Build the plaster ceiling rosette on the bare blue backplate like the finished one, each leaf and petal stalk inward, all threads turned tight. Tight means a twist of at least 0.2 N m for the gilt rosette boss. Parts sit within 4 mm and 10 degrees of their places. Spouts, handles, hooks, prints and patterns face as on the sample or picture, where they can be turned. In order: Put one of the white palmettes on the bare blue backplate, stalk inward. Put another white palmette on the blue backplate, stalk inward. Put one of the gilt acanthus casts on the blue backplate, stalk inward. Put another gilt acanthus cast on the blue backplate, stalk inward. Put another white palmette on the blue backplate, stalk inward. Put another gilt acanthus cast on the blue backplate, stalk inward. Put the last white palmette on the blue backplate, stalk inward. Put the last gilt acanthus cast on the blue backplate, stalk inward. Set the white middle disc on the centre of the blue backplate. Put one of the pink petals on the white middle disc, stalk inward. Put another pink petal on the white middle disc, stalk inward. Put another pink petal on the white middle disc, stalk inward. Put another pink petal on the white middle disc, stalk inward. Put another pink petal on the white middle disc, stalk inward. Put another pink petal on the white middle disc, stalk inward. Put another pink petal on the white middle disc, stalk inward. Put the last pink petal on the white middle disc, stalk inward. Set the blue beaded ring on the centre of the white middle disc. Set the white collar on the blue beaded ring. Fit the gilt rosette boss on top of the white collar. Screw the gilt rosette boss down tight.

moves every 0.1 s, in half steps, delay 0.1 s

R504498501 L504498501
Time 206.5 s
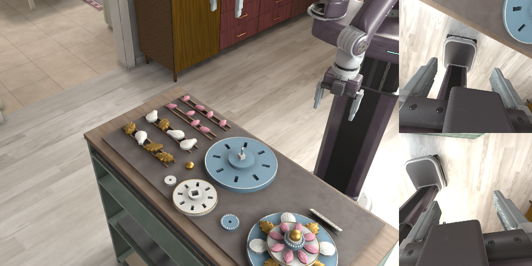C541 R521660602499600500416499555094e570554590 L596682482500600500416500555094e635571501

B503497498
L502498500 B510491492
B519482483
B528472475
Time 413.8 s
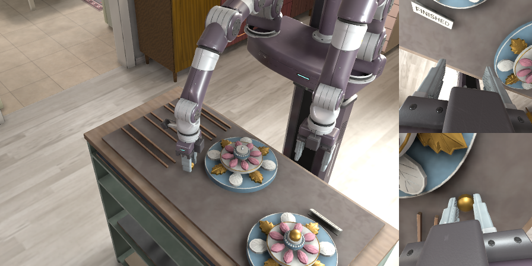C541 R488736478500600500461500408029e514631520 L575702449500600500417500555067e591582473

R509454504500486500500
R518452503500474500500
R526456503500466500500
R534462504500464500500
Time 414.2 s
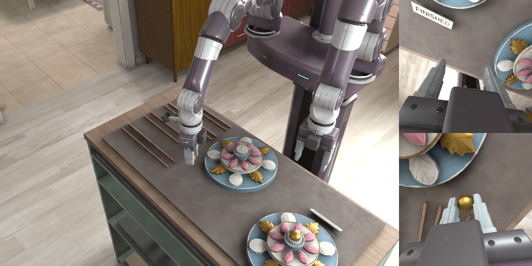C541 R490727478500600500473500404029e516623521 L575702449500600500417500555067e591582473

R540466505500464500500
R544470504500462498500
R546474505500462498500
R546474505500464500500
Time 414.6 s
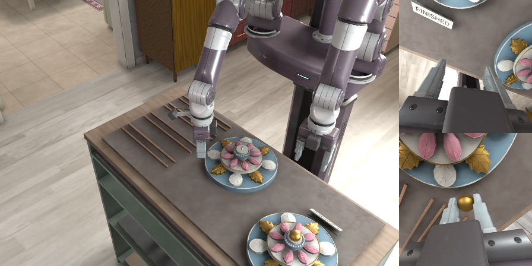C541 R499721478500600500500500400029e521615522 L575702449500600500417500555067e591582473

R546476505500464500500
R548478505500462498500
R548478505500462498500
R546478505500464498500
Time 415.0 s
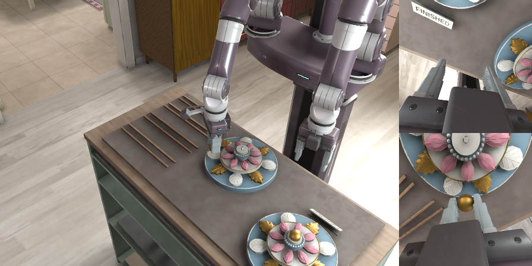C541 R509716479500600500528500404029e527609522 L576702449500600500417500555067e591582473

R548480505500464500500
R548480505500462500500
R548480505500462498500
R548484505500464498500
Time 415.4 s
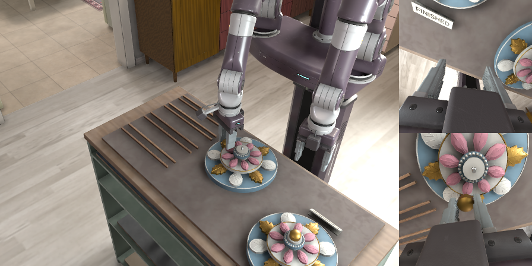C541 R519712479499600500553500415029e533603523 L576702449500600500417500555067e591582473

R550490505500464500500
R548496505500464500500
R534506504500470498500
R520514504500478498500
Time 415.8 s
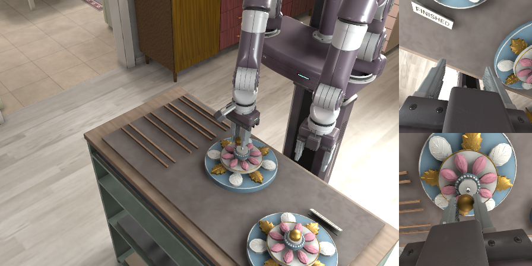C541 R529711479499600500573500432029e539601524 L576702449500600500417500555067e591582473

R507510503500488500500
hold
hold
hold
R501504504
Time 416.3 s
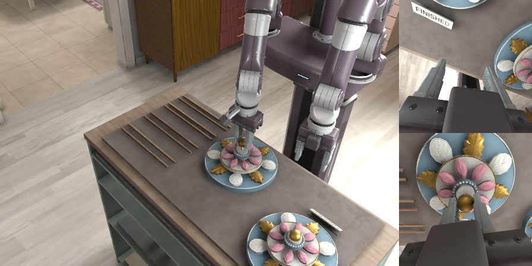C541 R531713480500600500578501438029e541602523 L575702449500600500417500555067e591582473

R501510504
R501510504
R500508502
R500508502
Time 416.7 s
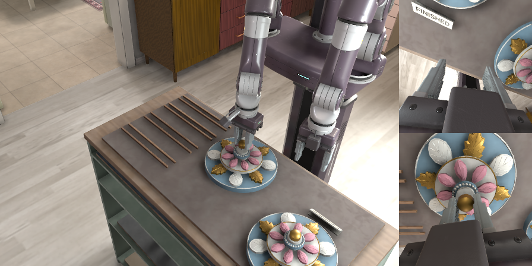C541 R531715480500600500578501437029e541603522 L575702449500600500417500555067e591582473

R499510504
R501510504
R501510504
hold
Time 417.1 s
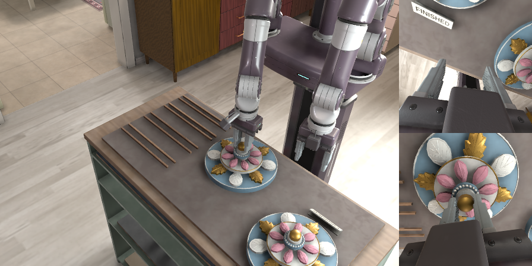C541 R531717480499600500578501437029e540605522 L575702449500600500417500555067e591582473

hold
R502506502
hold
R502506502500506500500
R502506502500544500500
R502506502500584500500
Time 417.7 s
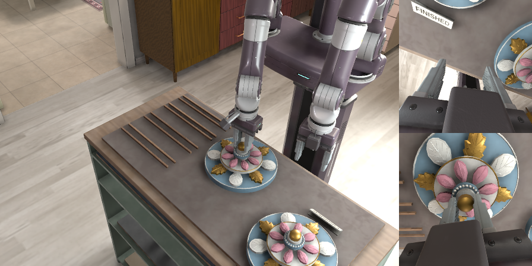C541 R531717480499600500577501436029e540605521 L575702449500600500417500555067e591582473

R502506502500604500500
R502506502500610502500
R502506502500610502500
R502506502500610502500
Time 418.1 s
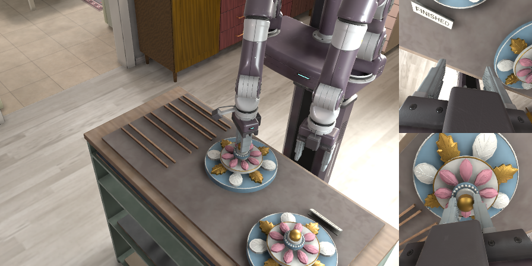C541 R531717480500600500520500402029e540605521 L575702449500600500417500555067e591582473

R502506502500610500500
R502506500500610500500
R502504500500610502500
R502504500500608502500
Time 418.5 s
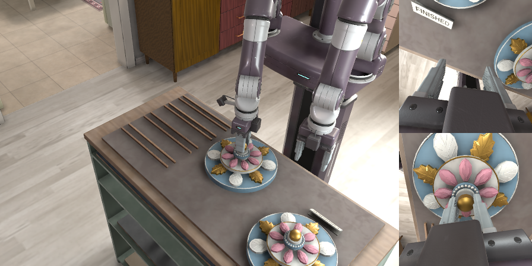C541 R531717480500600500444500417029e540605521 L575702449500600500417500555067e591582473

R500504500498610500500
R500504500498610502500
R500504502500608502500
R500504502500608502500
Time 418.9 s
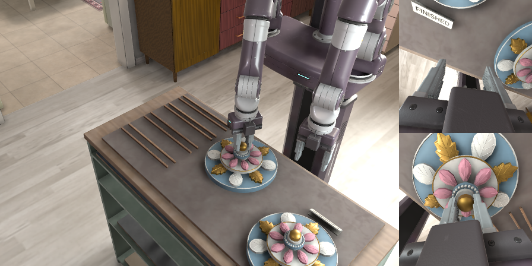C541 R531717480500600500402500482029e540605521 L576702449500600500417500555067e591582473

R500504502500610502500
R500504502500610502500
R500504502498610502500
R500504502500610502500
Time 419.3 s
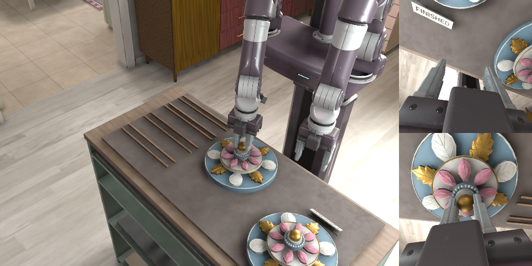C541 R531717480500600500418500557029e540605521 L576702449500600500417500555067e591582473

R500504502500610502500
R500504502500610502500
R500504502500610502500
R500504502500608502500
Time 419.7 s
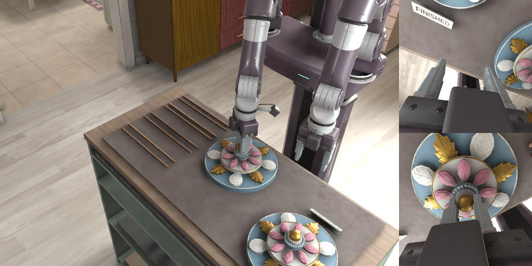C541 R531717480500600500484500599029e540605521 L576702449500600500417500555067e591582473

R499504504500608502500
R501504504500610502500
R501504504500610502500
R501502504500610502500
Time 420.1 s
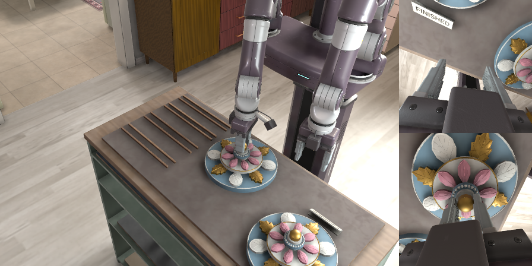C541 R531717480500600500558500581029e540605521 L576702449500600500417500555067e591582473

R502502502500610502500
R502502502500604502500
R502502502498566502500
R502502502498526502500
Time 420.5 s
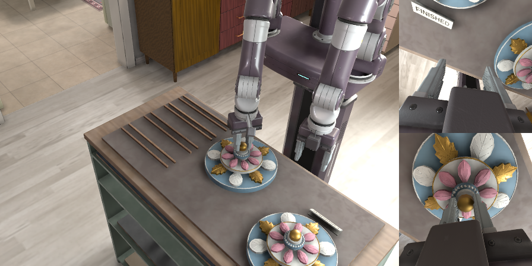C541 R531717480500600501599500517029e540605521 L575702449500600500417500555067e591582473

hold
hold
R501502504500500500510
R501502504500500500508
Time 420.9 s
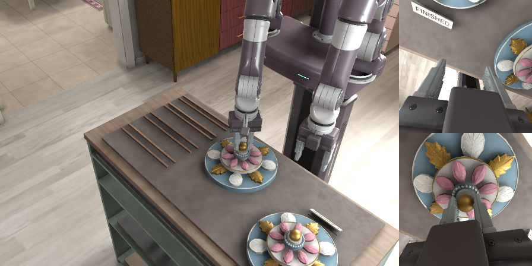C541 R531717480500600500600500506029e540605522 L575702449500600500417500555067e591582473

hold
hold
R500498502500498500500
R500496502500486500500
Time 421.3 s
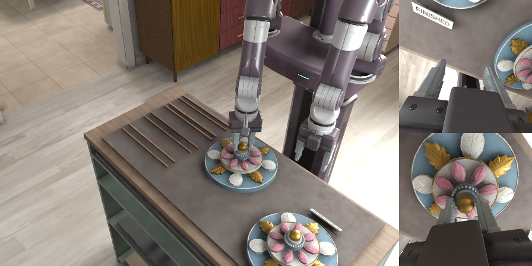C541 R531718480500600500600500506037e540605522 L576702449500600500417500555067e591582473

R500494500500466500500
R500496500500432500500
R500498502500402498500
R499498504500390498500
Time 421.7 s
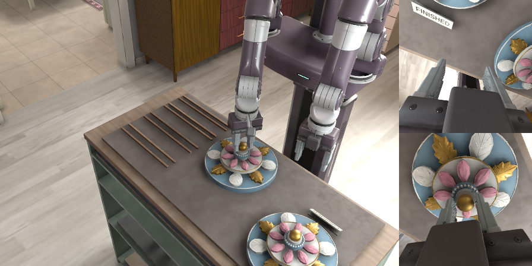C541 R531717480500600500595500532037e540605521 L576702449500600500417500555067e591582473

R499498504498386498500
R502498502498386498500
R502498502500386500500
R500498502500388500500
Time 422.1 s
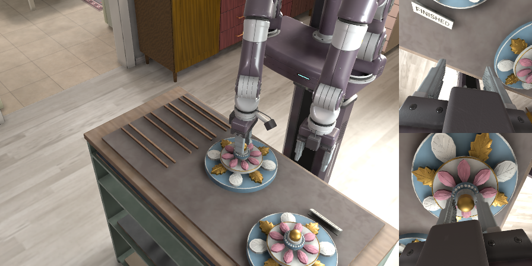C541 R531717480500600500541500591037e540605522 L576702449500600500417500555067e591582473

R500498502500388498500
R500500502500386498500
R499500504500386498500
R501498504500386500500
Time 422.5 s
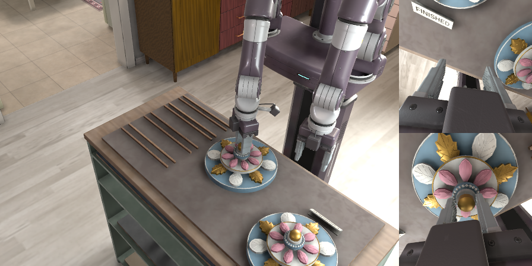C541 R531717479500600500461500592037e540605521 L576702449500600500417500555067e591582473

R501498504500388500500
R500498502500386498500
R500498502500386498500
R500498502500386498500
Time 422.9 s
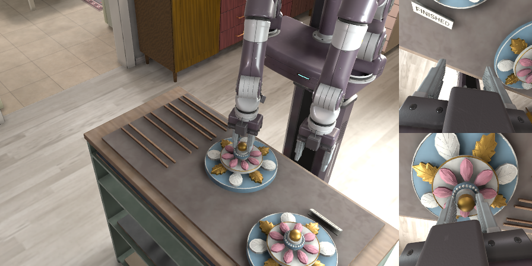C541 R531717480500600500406500533037e540605521 L576702449500600500417500555067e591582473

R501498504500386500500
R500498502498388500500
R500498502498386498500
R499498504500386498500
